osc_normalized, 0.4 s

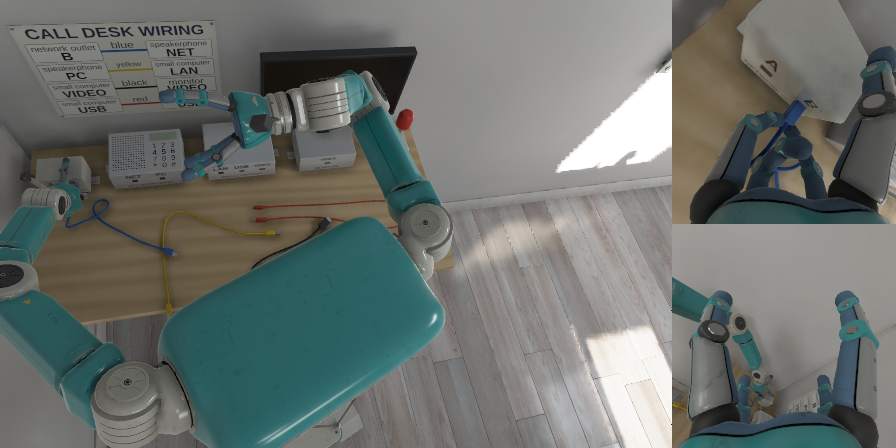R 301 53 630, 27 96 -7, 96 -27 -4, 126, tips 0 -73 123, 72 0 123, 0 72 123, -72 0 123. L 670 266 39, 52 -20 -83, 78 -29 56, 63, tips 0 93 110, 8 0 123, 0 17 79, -8 0 123. Base. Camera -116 159 1196, 30 -35 -89, -54 -83 15

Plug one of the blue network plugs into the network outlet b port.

[0.003, 0.000, -0.001, 0.000, 0.000, 0.000, -1.00, 0.000, 0.000, 0.000, 0.000, 0.000, 0.000, 0.000, 0.000, 0.000, 0.000, 0.000, 0.000, -0.048, 0.029, -0.012, 0.000, 0.000, 0.000, 0.00, 0.000, 0.000, 0.000, -0.048, 0.000, -0.036, 0.000, 0.000, 0.000, 0.045, 0.000, -0.029, 0.000, 0.000, 0.000]
